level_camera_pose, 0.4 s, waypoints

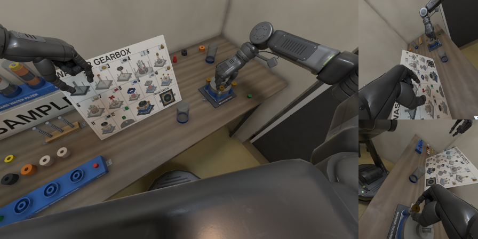R 195 456 428, 0 100 -1, -95 0 -32, 10, tips 15 29 124, 15 63 126, 6 44 66, -10 41 59, -22 41 54. L -261 264 260, 0 100 0, -67 0 -74, 21, tips 15 -21 125, 15 -72 126, 6 -43 74, -10 -40 66, -21 -39 60. Base. Head -12 59. Camera 567, 0 87 49, 100 -1 0
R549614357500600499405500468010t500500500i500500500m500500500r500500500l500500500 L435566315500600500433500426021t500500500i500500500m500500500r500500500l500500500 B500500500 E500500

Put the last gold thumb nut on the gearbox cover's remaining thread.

R549616357500600499405500468000t500506499i501494499l501499501 Ll500500501
